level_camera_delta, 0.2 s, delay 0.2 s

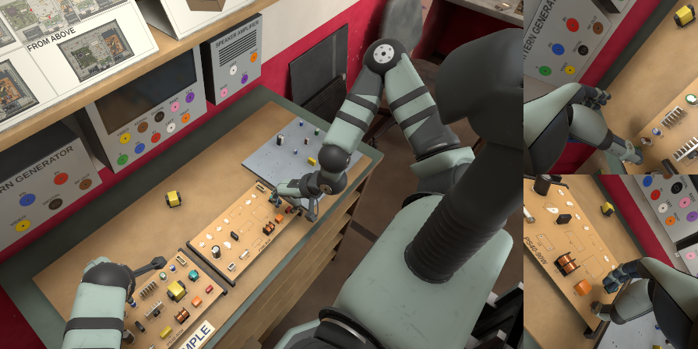R 88 826 555, -2 100 0, -85 -1 53, 29, tips 13 18 104, 20 60 105, 5 60 105, -8 34 55. L -288 748 301, 0 100 0, 75 0 -66, 81, tips 13 10 103, 18 -89 104, 3 -89 105, -11 -90 102. Base. Camera 904, 2 78 63, 100 -3 0

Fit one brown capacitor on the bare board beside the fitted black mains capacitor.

R555499560500478499501t500500500i500499500m500500500r500500500 L500499500500500500500 B500500500
